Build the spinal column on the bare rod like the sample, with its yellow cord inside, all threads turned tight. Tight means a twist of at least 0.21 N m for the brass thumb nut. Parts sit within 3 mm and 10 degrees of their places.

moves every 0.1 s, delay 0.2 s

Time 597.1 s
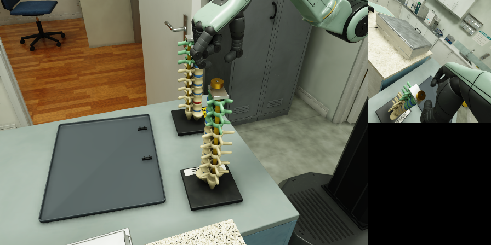C537 R525572401500600499414499448027t520524630i522587631m508552583r487548573e616562445

R505498550501502500500t503489510
R504498545500502500500t503490505i500511506
R503499533t501488502i500511502
R502499522501501499500t502488500i500513500
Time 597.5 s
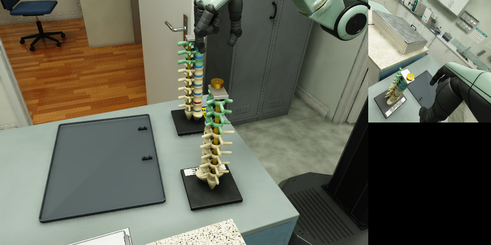C537 R526568422499600500413499450047t519511647i520602649m508553589r487548579e617564454

R501499510t502487500i500512500
R500500502t499488499i500510499
Rt497491499i500508499
hold
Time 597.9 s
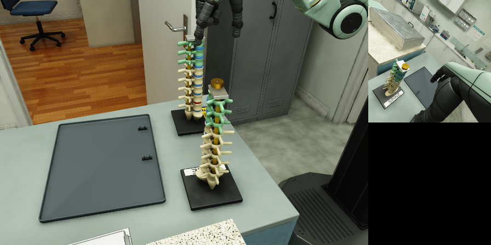C537 R528568433500600500412500452070t522496649i520617650m508553589r487548579e618565459

hold
Rt500499500i500502499
hold
hold
